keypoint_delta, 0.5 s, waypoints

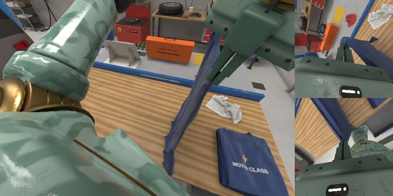R 128 136 173, -4 98 20, 67 17 -72, 3. L 279 163 545, 33 69 64, -1 69 -73, 4. Base. Head 43 49. Camera 1610, 0 75 66, 100 0 0

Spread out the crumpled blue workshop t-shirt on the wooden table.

R489436538506495520502495529 L514455528508476522508479512 B500501500
